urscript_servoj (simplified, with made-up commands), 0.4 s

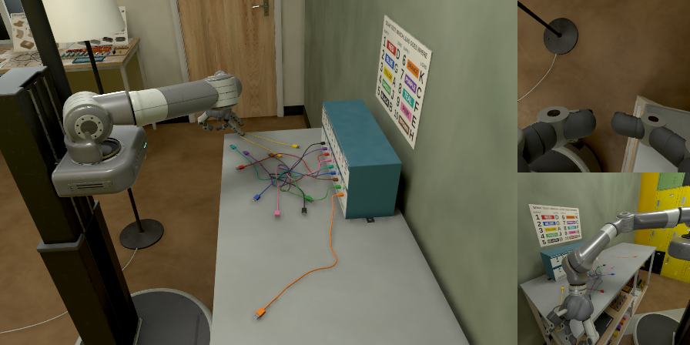R joints -20 91 72 78 124 -59 -80, 324 643 38, -25 35 -90, 96 16 -21, 13, tips 0 -19 158, 30 125 157, 0 17 160, -30 124 157. Torso joints 891. Base. Camera 510 -1015 893, 0 83 -55, 100 -4 -5
servoj([-0.3558, 1.5912, 1.2585, 1.3626, 2.1555, -1.0289, -1.4021])
rq_move(233)
set_thumb([0.000, -0.019, 0.158])
set_index([0.030, 0.125, 0.157])
set_middle([0.000, 0.017, 0.160])
set_ring([-0.030, 0.124, 0.157])
set_torso([0.891])
set_base([0.000, 0.000, 0.0000])

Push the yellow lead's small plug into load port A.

servoj([-0.3535, 1.5897, 1.2549, 1.4085, 2.1476, -1.0113, -1.3879])
set_index([0.030, 0.124, 0.157])
set_ring([-0.030, 0.125, 0.156])
set_base([0.000, 0.000, -0.0001])
